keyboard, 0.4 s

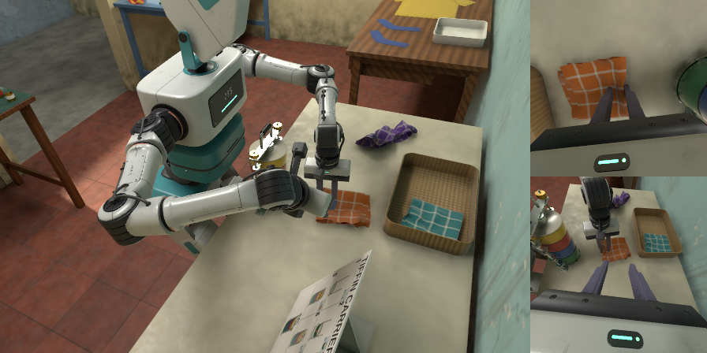R 93 626 613, 40 71 58, 82 0 -57, 49. L 141 841 805, 4 100 -1, -97 5 24, 27. Base. Camera 855, -4 66 75, 100 6 0

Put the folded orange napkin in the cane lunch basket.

L> d5 s1 l1 x8
